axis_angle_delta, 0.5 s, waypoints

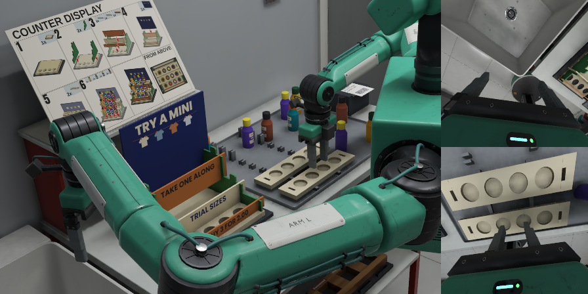R 345 -357 62, 0 0 -100, -43 -90 0, 41. L 617 343 260, 0 0 -100, 0 -100 0, 110. Base. Camera 36 1181 939, 32 -83 -46, -94 -32 -8

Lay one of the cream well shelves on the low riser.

right position: 0.0 -0.1 -1.1; rotation: -0.32 -0.18 0.93 0.1
left position: 0.1 0.0 0.0
base: 0.0 0.0 0.0
